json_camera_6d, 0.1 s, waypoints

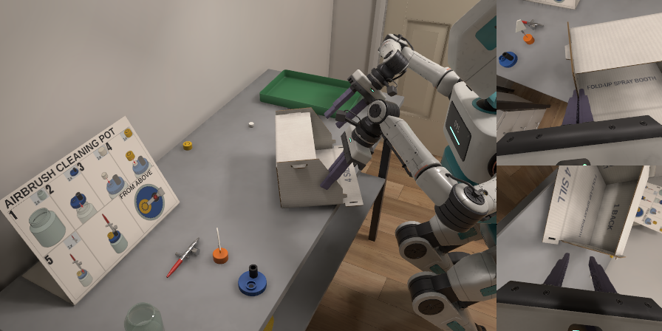R 283 -153 1544, -68 65 35, -72 -49 -48, 49. L 217 49 1310, -47 70 53, 3 -59 81, 2. Base. Camera 919, -4 -80 -59
{"right": {"position": [0.283, -0.153, 1.544], "rotation": [0.136, 0.581, -0.803, -0.724, -0.495, -0.481], "gripper": 0.049}, "left": {"position": [0.217, 0.049, 1.310], "rotation": [-0.881, -0.399, -0.254, 0.035, -0.591, 0.806], "gripper": 0.002}, "base": [0.000, 0.000, 0.000]}

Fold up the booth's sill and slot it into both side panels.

{"right": {"position": [0.279, -0.123, 1.516], "rotation": [0.141, 0.583, -0.800, -0.727, -0.487, -0.484], "gripper": 0.068}, "left": {"position": [0.168, 0.046, 1.309], "rotation": [-0.881, -0.399, -0.256, 0.034, -0.593, 0.804], "gripper": 0.000}, "base": [0.000, 0.000, 0.000]}
